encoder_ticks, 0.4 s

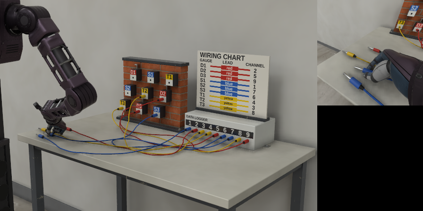R joints 1 38 -62 108 -26 -41 112, 326 -35 13, 12 56 -82, 98 -21 0, 3, tips 13 27 104, 13 50 105, 6 37 56, -9 35 50, -18 34 45. Torso joints 815. Base. Camera -1294 -1157 561, 91 35 -22, 36 -93 0
2054,2483,1343,3281,1751,1579,3320,3,13,27,104,13,50,105,6,37,56,-9,35,50,-18,34,45,815,0,0,2048

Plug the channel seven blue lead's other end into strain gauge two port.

2054,2525,1406,3393,1869,1500,3404,0,14,35,102,14,42,103,6,38,53,-9,36,47,-18,35,43,815,0,0,2048
